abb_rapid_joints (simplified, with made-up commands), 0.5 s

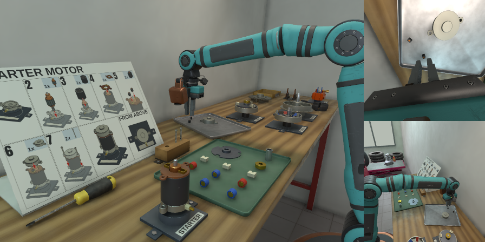R joints 16 11 92 0 77 -92, 737 -191 52, 0 1 -100, -97 24 0, 15. Camera 387 825 339, 34 -90 -29, -93 -36 3
MoveAbsJ [15.9,10.6,92.1,0.4,77.0,-92.4], v10, fine, tool0;
g_MoveTo 15.0;

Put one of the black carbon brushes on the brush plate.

MoveAbsJ [15.7,11.0,93.5,-0.2,75.4,-93.1], v20, fine, tool0;
